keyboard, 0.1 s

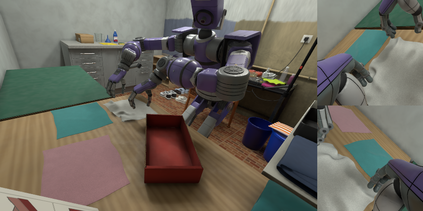R -204 347 776, 0 100 0, -55 0 -83, 55, tips 15 12 124, 21 82 126, 4 82 126, -13 83 122. L -61 341 654, -1 100 0, 98 1 22, 56, tips 15 -11 124, 21 -82 125, 4 -82 125, -13 -83 122. Base. Camera 406, 4 46 89, 100 -8 0

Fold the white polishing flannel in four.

R> d2 f1 s1 e2 L> s6 q3 x1
